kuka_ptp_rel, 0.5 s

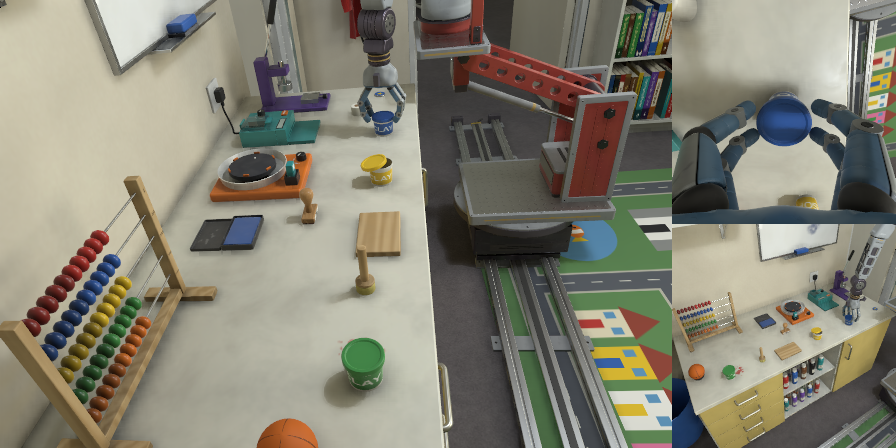R joints -61 42 127 0 11 -108, 481 371 56, 0 0 -100, -98 19 0, 61, tips 19 -39 146, 18 38 147, -18 39 146, -18 -39 147. Torso joints 421. Base. Camera 420 1680 633, 15 -80 -58, -99 -10 -12

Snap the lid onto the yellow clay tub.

GRIP(87.8)
SET_thumb({thumb_x 0.2, thumb_y -8.3, thumb_z 0.1})
SET_index({index_x 0.0, index_y 8.2, index_z 0.2})
SET_middle({middle_x 0.0, middle_y 7.7, middle_z 0.2})
SET_ring({ring_x 0.0, ring_y -7.2, ring_z 0.2})
